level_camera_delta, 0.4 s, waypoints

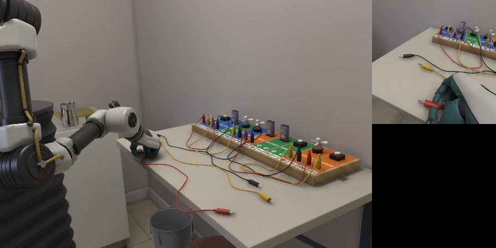R -168 406 1062, -27 88 40, 83 0 56, 0, tips 18 35 105, 19 56 107, 6 44 72, -10 40 64, -21 40 58. Base. Camera 1261, -1 28 96, 100 5 0

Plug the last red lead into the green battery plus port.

R515455500498487482499t500502500i500498500m500500495r500500495l500500496 B500500500
